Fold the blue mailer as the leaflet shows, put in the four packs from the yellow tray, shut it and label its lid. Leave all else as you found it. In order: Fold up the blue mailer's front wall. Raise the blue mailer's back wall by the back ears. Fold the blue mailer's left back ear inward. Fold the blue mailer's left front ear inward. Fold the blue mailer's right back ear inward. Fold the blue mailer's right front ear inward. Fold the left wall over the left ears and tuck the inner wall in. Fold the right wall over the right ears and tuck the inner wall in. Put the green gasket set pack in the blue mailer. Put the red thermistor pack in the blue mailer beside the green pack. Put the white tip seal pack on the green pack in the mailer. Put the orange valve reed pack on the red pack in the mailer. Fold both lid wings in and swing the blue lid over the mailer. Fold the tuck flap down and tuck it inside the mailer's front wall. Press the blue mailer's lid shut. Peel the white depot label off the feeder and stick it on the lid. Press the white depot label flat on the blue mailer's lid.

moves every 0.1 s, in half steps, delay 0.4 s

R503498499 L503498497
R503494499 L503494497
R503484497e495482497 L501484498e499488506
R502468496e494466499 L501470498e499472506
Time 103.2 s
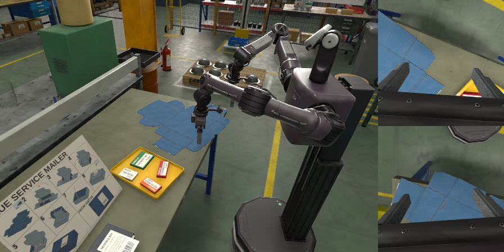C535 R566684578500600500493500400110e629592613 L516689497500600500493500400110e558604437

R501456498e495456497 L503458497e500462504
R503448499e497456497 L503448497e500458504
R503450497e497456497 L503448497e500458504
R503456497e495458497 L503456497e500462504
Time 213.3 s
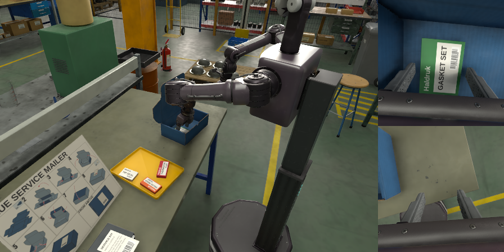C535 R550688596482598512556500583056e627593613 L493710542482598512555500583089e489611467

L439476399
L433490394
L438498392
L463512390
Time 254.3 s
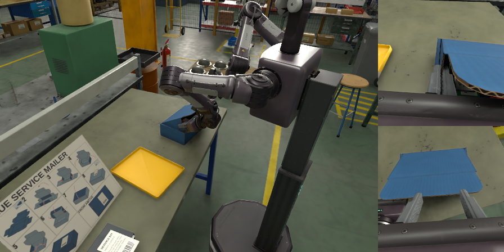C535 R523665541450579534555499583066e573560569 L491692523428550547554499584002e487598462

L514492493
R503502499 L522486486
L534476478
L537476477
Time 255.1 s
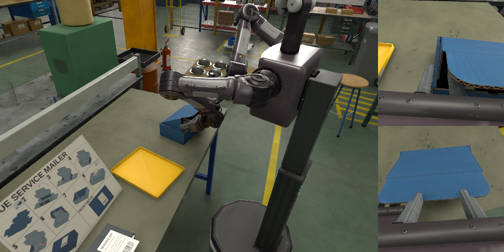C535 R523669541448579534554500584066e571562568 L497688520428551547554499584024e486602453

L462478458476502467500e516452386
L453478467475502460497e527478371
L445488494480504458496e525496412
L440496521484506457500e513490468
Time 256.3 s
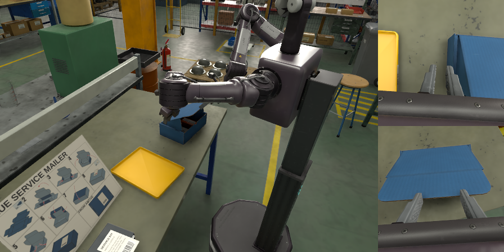C535 R523669541449579534554500584066e571562568 L471682521486595528557485581014e488592434

L508534607497500479500e530530655
L517538601499500484497e550534644
L535546591499498493500
L546550577501498498500
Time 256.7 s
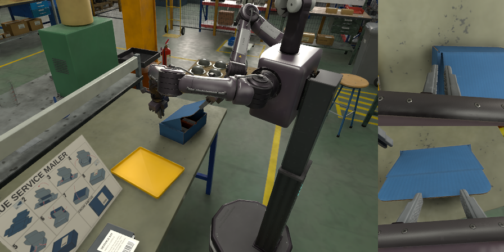C535 R523669541449579534554499584066e571562568 L466687541511596524554474580006e488596463

L540540556
L527526532
L514510513
hold
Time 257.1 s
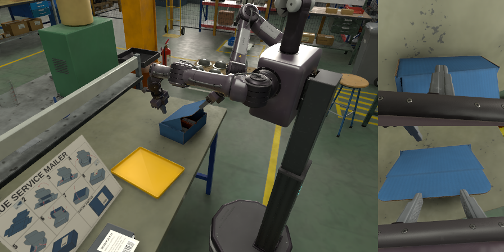C535 R523669541449579534554500584066e571562567 L471697563522595522551470581000e498605489

hold
hold
hold
hold
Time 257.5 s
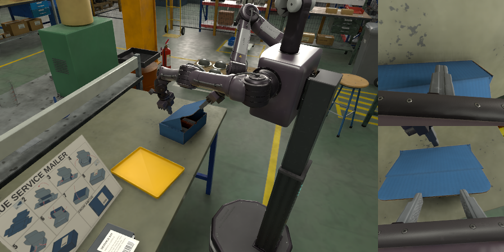C535 R523669541449579534554499584065e571562567 L476702570521595523551469580000e502608494

R503500499 L502498496
L500498496
R503502499
hold
hold
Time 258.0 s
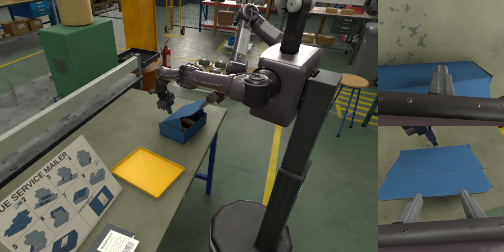C535 R523669541449579534554499584065e571562567 L475702570521595523551469580000e502608494

R503508499 L507506494
R503520499 L510512492
R500532500 L511508490
R497542503 L510502493
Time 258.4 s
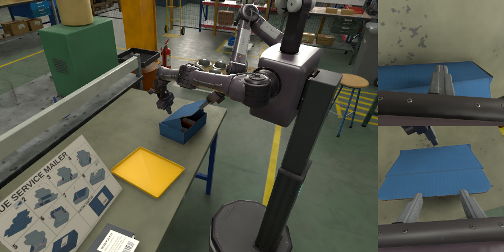C535 R523670541448579534554500584065e571562567 L475702569521595523551469580000e502608494

R492546507498502499500 L511500494
R482548516498502499500 L514504493
R472548522497502497500
R472548522495502491500
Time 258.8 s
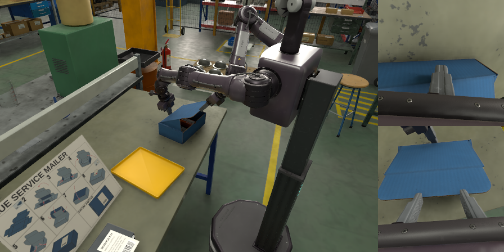C535 R523675541449579533554500584065e568567566 L476703569520595523551469580000e501608492

R476544519490502484500e503522526
R478538519485500475500
R480534515478500466500
R483534512473500459500e511550547
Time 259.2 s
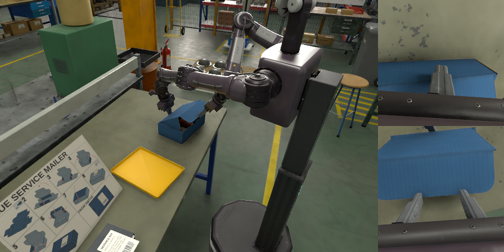C535 R520686543452582531554500584066e566574569 L476704568520595524551469581000e500608491

R490532508475500464500e505552536
R498530504481502474500e498540514
R501518498490502484500
R501510498
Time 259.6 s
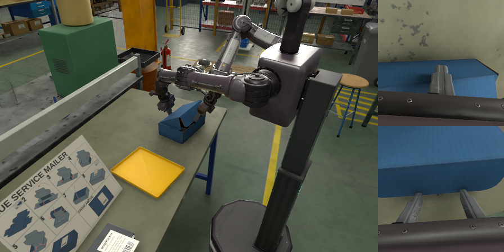C535 R516694546472594519554499584066e568580577 L476704568520595523551469580000e500608491

R503504499500500500500
R502504501
hold
hold
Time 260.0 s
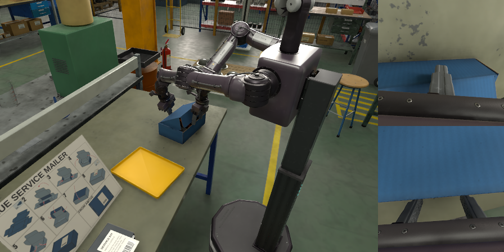C535 R515700547489599508554500584065e568585579 L476704569521595523551469581000e500608491

L503484499
L500466496
L506448483
L518442466
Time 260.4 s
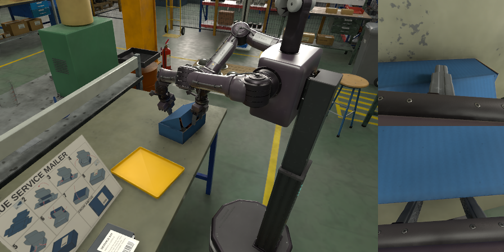C535 R515700547489599507554500584065e568585579 L476704568521595523551469580000e500608491

R503504499 L539452450
L551470447
L538492465
L520506485
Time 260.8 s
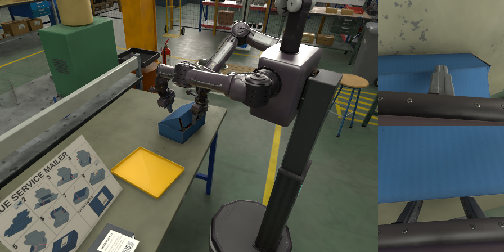C535 R515700547489599507554500584066e568585579 L477696566521595523551469581000e498604488

L511516494
R502504501501500503500 L513520495
R502504501508500512500 L514526493
R502504501514500522500 L517532492
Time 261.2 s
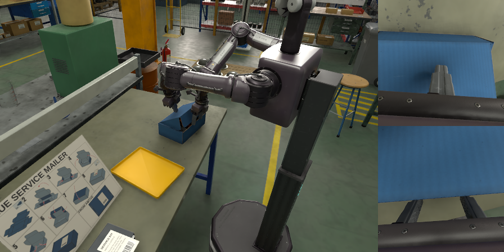C535 R515700547488599508554500584065e568585579 L485691557521595524551469580000e490599473

R502504501517500525500 L514532493
R502502501515500525500 L511522496
R512494499510500516500 L508514497
R524480496505500504497 L508512497
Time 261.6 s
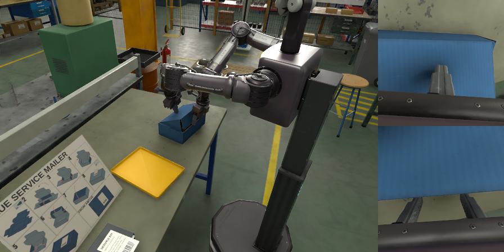C535 R515700547480597513554500584066e568584579 L486694556521595524551469580000e490601472

R543468498497500497500 L505512498
R558462507492500490500e534464531 L505512498
R560456523487500481500 L505514498
R553452533485500475497 L505516498
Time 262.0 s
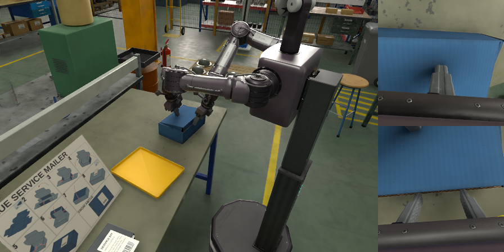C535 R517698546469593520554500584066e568583578 L487697556521595523551469581000e490602472

R539460529486500478500 L505518498
R526472521490500484497
R513486510 L505504498
R505496503499500497497 L505496498
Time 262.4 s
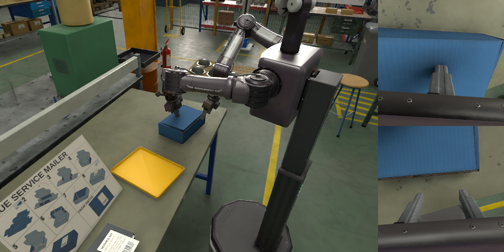C535 R528690549479597514554500584060e574576584 L487698556521595523551469580000e490603472

L505484498
R501498498500500500497 L505474498
L504474500
R503498499500500500497 L503482499
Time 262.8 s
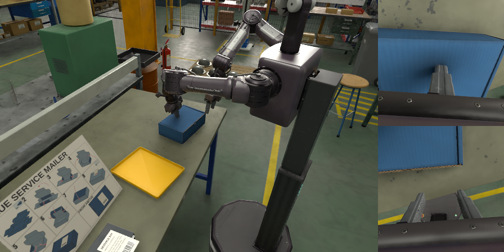C535 R533685553488599508554500584054e583572591 L487699556521595523551469581000e490603472

hold
R502500501500500500497
hold
L503498499
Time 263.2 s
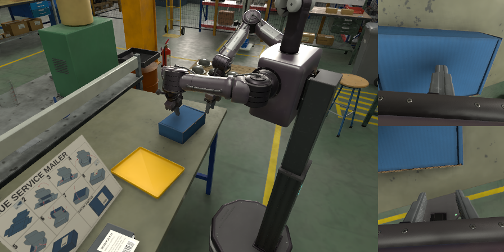C535 R533685553489599507554500584048e583572590 L488694556521595523551469580000e490601471

hold
hold
L503498499
L502498501
hold
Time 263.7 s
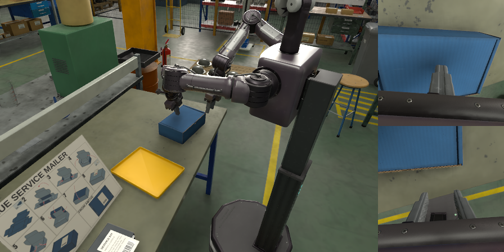C535 R532685553489599507554500584045e583572591 L488694556521595523551469581000e490601471

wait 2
R492500516497500501497 L501498470503492499507
R480502537494500499496 L501496436503484497513
R467504562488500497500 L500496405506476496500e479502389
R452506584484500497500 L498494386508470497522e488500364
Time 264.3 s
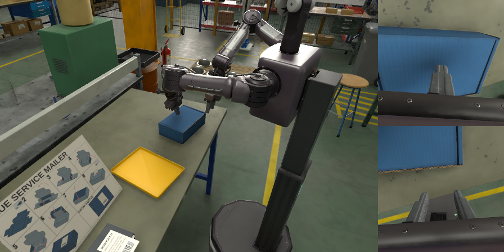C535 R532685553489599507554500584045e583572591 L488694556521595523551469580000e490601471

R447508595481500498500e519542531 L499494374509468495500e506504350
R447508599481500498497e511560529 L500494368509466495521e524506344
R450508598481500498500e492552512 L501494366509464495500e544504344
R453506593483500499497 L499494365509464495500
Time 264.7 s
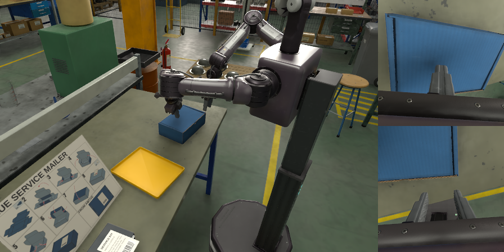C535 R526686564490600501554505584043e587575595 L487693541519594529538466586001e486601447

R462504573487500499500 L499496365510464498500
R476502546491500500497e475534488 L498496362510464498500
R490498522e485526493 L498494362510466498500
R500498509499500502497 L500494363509466500500
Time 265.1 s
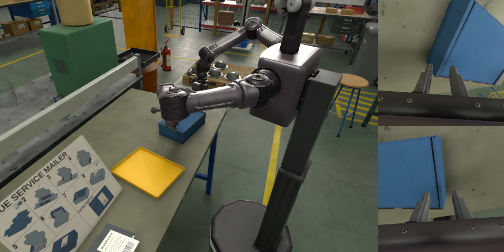C535 R514688586493599486554516582035e587585599 L486692511513591540513458590029e496602411

R504498502502500501500 L501494366511464501500e634492421
R504500502502500501497 L499494365510464502500e638490441
L497494364510464502500e631486460
R502500501500502500497 L498494367510464502500e622484475
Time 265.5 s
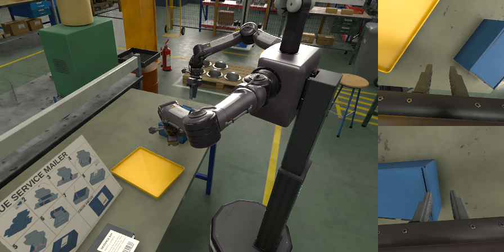C535 R509689594493598480554521581029e584589598 L485691481501587549488451587029e523601384

L498496367510464502500e610486487
R502500501500500500497 L497494364509464504500e598490499
L499494365509464504500e584492504
R504498500500500500497 L501494366509464504500e565486508
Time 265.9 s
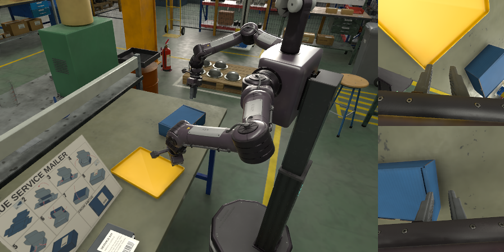C535 R509689595493598480554520582023e584589597 L485690451486583554466444576029e554597374

L498494367506464505500e536460508
R502498501500500500497 L498494367506464507500e509446509
L495496368507464508500e495454506
R502500501500500500497 L490498370507464508500e490482502
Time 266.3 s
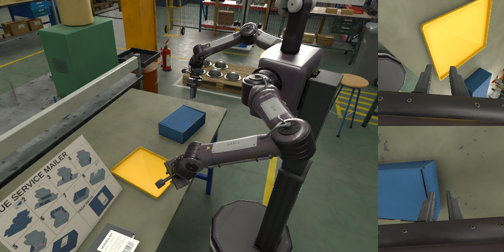C535 R509689595493598480554520581017e584590597 L484689420468578554449438559029e573595374

L472504379506468507500
R504498500499500502497 L457512389504472506500
L439520403504480506500
R503498499500500500497 L430524419501488503500
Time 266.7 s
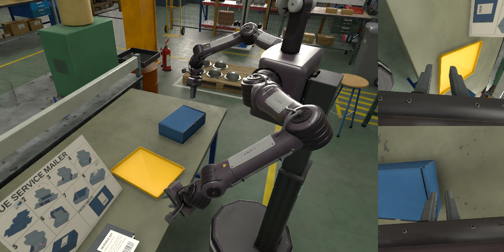C535 R509689595493598480555520581011e583590597 L482688391450573547438432540029e574586376

L434522438e435554492
L450516455499498502500e447542500
L475506477e468524498
L496500494
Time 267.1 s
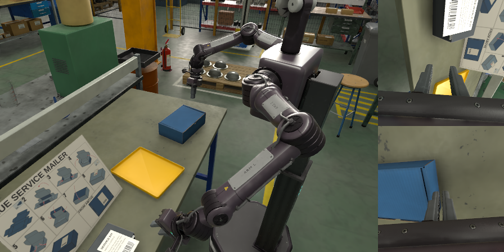C535 R509689595493598480554521581000e584590597 L471692367439569539435428525029e565596373

hold
R504498502 L504496502
hold
L499506502
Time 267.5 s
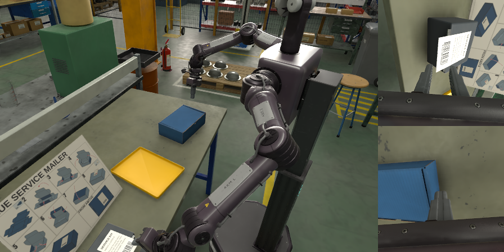C535 R509689594493598480554520581000e584590597 L462695358438569539435428524029e559602373

L498514504
L493518506
L489520506
L481516509
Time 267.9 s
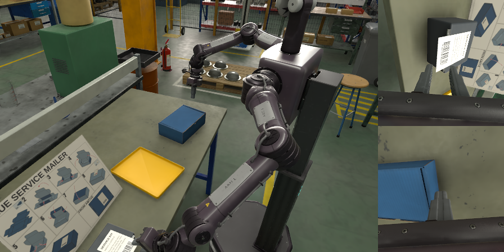C535 R509689595493598480554521581000e584590597 L462695358438569538435428525029e558603373

L477512511
L480506510
L485502508500500500497
L494498504500500500496
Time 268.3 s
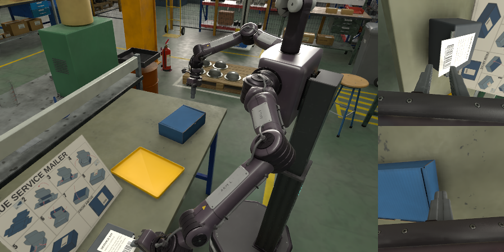C535 R509689595493598480554521581000e584590597 L459700360438569538435428524029e555606374

L502496501
hold
hold
hold
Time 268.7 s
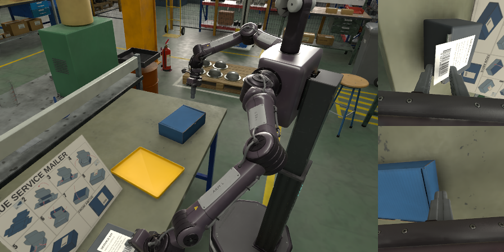C535 R509689595493598480554521581000e584590597 L455701361438569538435428524029e552608374

L502496501500500500497
hold
L501496503500500500497
hold
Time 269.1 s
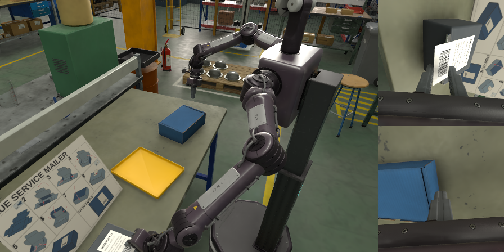C535 R509689595493598480554521581000e584590597 L455701361438569538435428524025e552607374

L499496502500500500497
hold
L498496504499500502497
L498494504
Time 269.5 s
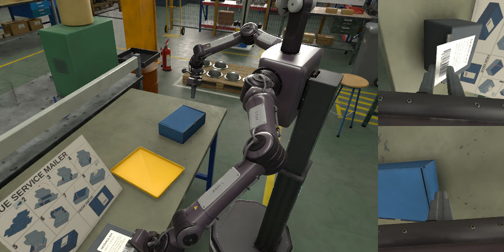C535 R509689595493598480554521581000e584590597 L455701361439569538435428524019e552607374

L497490503499500502497
L497490503
L497490503502500501497
L497492503
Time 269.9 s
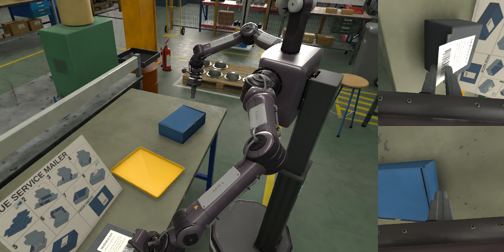C535 R509689595493598480554521581000e583590597 L455701361439569538434429525014e552607374

L498494504500500500497
L502492501
L507500499
L507498499
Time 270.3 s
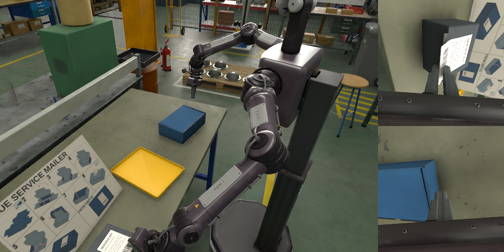C535 R509689595493598480554521581000e583590597 L455699361438569538435428524006e552606374

L507494499
L507492499
L504490500
L504490500
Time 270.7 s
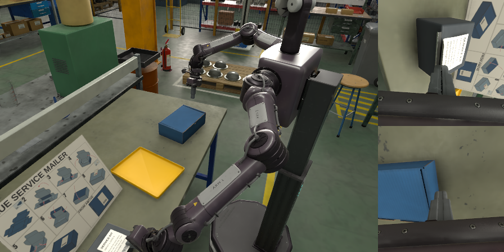C535 R509689595493598480555521581000e584590597 L454697362438569538435428525000e553605374

L504488500
L504474500
L504458500
L504442500
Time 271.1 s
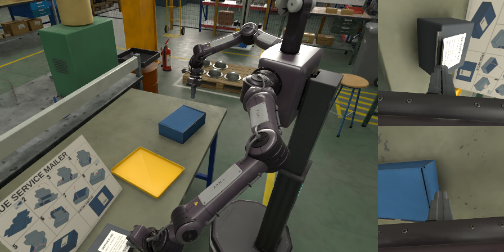C535 R509689595493598480554521581000e584590597 L454696362438569538435428525000e553604374

L502432505
L497434530500502500500
L494442557
L490454592500504500500
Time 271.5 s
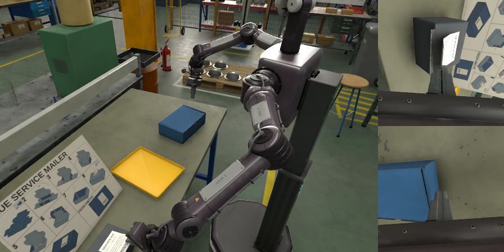C535 R509689595493598480554521581000e584590597 L455690361438569538435428524000e556599373

L488466620
L488474631502504501500e509500500
L489478632502504501500
L495486634500504500500
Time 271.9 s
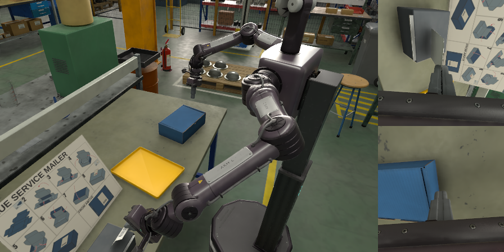C535 R509689595493598480554521581000e584590597 L453676370439569538435429525000e561591374

L501492635500504500500
L504494634500504500500
L507496636500504500500e465518499
L512498636502506501500
